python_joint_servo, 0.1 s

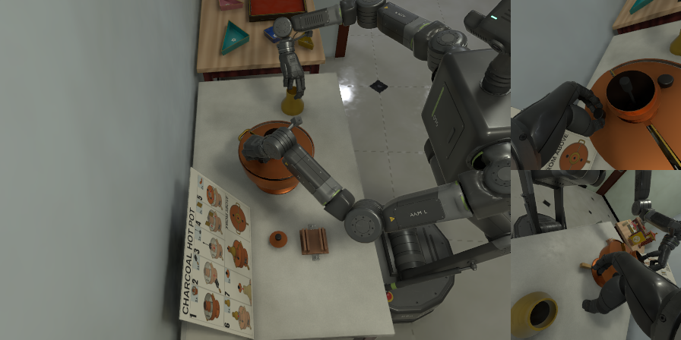R joints 76 66 -84 67 128 -89 -118, 438 -412 901, 12 12 -98, -38 92 7, 66, tips 15 6 124, 24 87 125, 6 88 125, -10 40 66, -22 39 60. L joints 59 0 -48 69 43 -71 7, 570 -94 914, -5 -8 -100, -75 66 -2, 17, tips 15 -30 125, 24 -61 126, 6 -61 125, -10 -43 56, -22 -42 51. Torso joints 304. Base. Camera 547 658 1932, 3 -57 -82, -100 3 -6
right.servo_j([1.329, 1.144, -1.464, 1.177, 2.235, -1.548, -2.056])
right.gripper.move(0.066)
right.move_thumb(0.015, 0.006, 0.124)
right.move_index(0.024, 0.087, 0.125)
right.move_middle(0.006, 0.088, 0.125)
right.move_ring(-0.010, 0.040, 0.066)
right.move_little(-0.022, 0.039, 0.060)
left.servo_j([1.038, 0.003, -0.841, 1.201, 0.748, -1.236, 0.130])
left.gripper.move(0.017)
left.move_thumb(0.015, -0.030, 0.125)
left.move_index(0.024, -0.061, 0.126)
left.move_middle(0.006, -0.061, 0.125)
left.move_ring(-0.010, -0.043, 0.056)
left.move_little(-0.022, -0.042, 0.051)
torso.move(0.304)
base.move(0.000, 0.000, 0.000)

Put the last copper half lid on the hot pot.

right.move_thumb(0.015, 0.006, 0.125)
right.move_index(0.023, 0.088, 0.125)
right.move_middle(0.006, 0.088, 0.126)
right.move_little(-0.021, 0.039, 0.059)
left.servo_j([1.028, 0.000, -0.846, 1.203, 0.741, -1.229, 0.134])
left.gripper.move(0.002)
left.move_thumb(0.018, -0.052, 0.117)
left.move_index(0.021, -0.046, 0.120)
left.move_middle(0.006, -0.054, 0.122)
